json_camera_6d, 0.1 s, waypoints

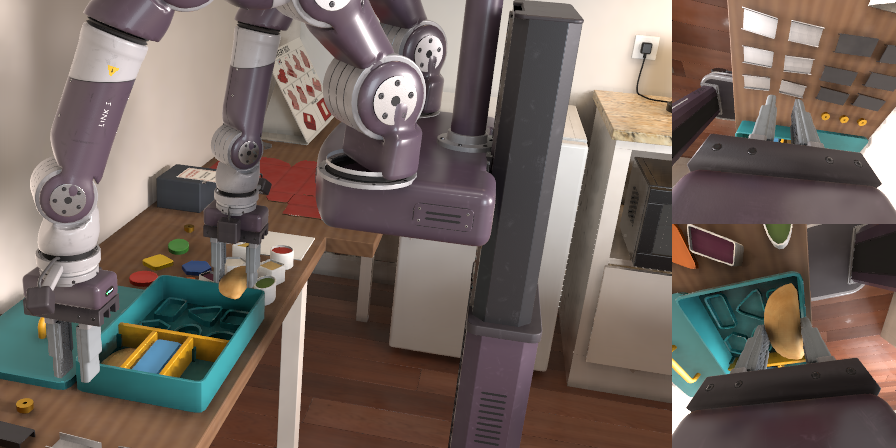R -167 86 1300, -6 92 38, 98 13 -17, 46. L -311 170 939, -6 93 36, -98 -13 18, 24. Base. Camera 669, 6 -93 -37
{"right": {"position": [-0.167, 0.086, 1.300], "rotation": [0.208, -0.365, 0.908, 0.976, 0.135, -0.170], "gripper": 0.046}, "left": {"position": [-0.311, 0.170, 0.939], "rotation": [-0.212, 0.342, -0.915, -0.976, -0.129, 0.178], "gripper": 0.024}, "base": [0.000, 0.000, 0.000]}

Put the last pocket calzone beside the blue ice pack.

{"right": {"position": [-0.193, 0.135, 1.184], "rotation": [0.189, -0.357, 0.915, 0.980, 0.119, -0.157], "gripper": 0.040}, "left": {"position": [-0.312, 0.171, 0.939], "rotation": [-0.205, 0.350, -0.914, -0.977, -0.131, 0.168], "gripper": 0.024}, "base": [0.000, 0.001, 0.000]}
